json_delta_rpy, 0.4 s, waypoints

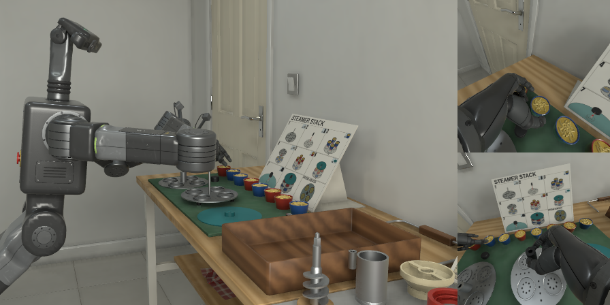R 493 -10 146, 29 65 -71, 92 -40 1, 8, tips 15 32 124, 15 64 125, 6 45 62, -10 43 56, -22 41 51. L 654 233 83, 57 -39 -72, -57 -82 0, 43, tips 15 -7 124, 15 -87 126, 6 -44 75, -10 -40 66, -21 -39 59. Base. Camera -44 -1500 443, 37 91 -17, 93 -38 0

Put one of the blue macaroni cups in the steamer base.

{"right": {"position": {"x": 0.2, "y": -0.7, "z": -53.8}, "grip": 0.00, "thumb": {"thumb_x": 1.1, "thumb_y": 11.3, "thumb_z": -3.5}, "index": {"index_x": 1.8, "index_y": -12.4, "index_z": -3.4}, "middle": {"middle_x": 0.0, "middle_y": 0.1, "middle_z": 0.0}, "ring": {"ring_x": -0.2, "ring_y": 0.3, "ring_z": -0.1}, "little": {"little_x": 0.4, "little_y": 0.0, "little_z": -0.1}}, "left": {"position": {"x": 9.5, "y": -3.5, "z": -21.3}, "thumb": {"thumb_x": 0.0, "thumb_y": 0.1, "thumb_z": 0.0}, "index": {"index_x": 0.0, "index_y": -0.2, "index_z": 0.0}, "middle": {"middle_x": 0.0, "middle_y": 0.0, "middle_z": -0.6}, "ring": {"ring_x": 0.0, "ring_y": 0.0, "ring_z": 0.2}, "little": {"little_x": -0.4, "little_y": 0.2, "little_z": -0.1}}, "base": {"forward": -0.1, "left": 0.1, "turn_left": 0.0}}
